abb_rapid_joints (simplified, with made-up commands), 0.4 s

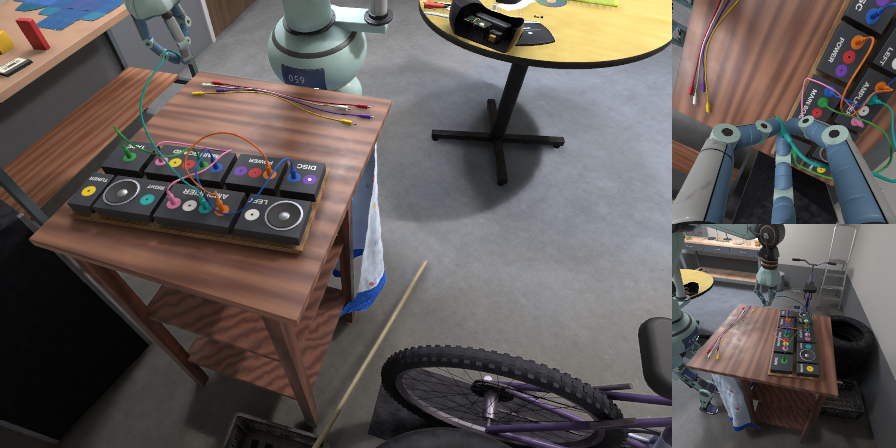R joints 7 24 67 6 85 -5, 525 -47 1106, -9 9 -99, 99 -5 -9, 7, tips 0 -12 144, 10 5 145, -10 5 145. Torso joints 245. Base. Camera 1146 456 1478, -60 -21 -77, -27 96 -5
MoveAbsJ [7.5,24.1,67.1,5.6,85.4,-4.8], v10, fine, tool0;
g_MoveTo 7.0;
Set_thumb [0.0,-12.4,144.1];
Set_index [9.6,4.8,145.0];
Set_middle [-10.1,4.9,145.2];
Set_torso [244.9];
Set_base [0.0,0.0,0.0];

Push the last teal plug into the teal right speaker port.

MoveAbsJ [10.0,29.8,47.1,10.8,89.8,-19.0], v300, fine, tool0;
g_MoveTo 0.0;
Set_thumb [0.0,-5.9,141.1];
Set_index [-10.4,-0.2,133.0];
Set_middle [9.9,0.0,133.3];
